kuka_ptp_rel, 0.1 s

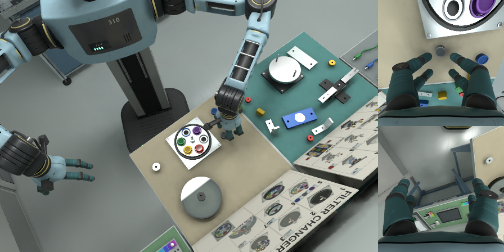R joints 109 41 -97 84 -76 97 132, 528 -214 234, 0 0 -100, 0 100 0, 112, tips 19 -66 131, 19 66 131, -19 66 131, -19 -66 131. L joints 94 65 -108 107 -92 76 -126, 451 295 48, 0 0 -100, -98 -21 0, 32, tips 19 24 131, 19 -24 131, -19 -24 131, -19 24 131. Torso joints 704. Base. Camera 827 139 995, -41 3 -91, 28 96 -10

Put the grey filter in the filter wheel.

; hold
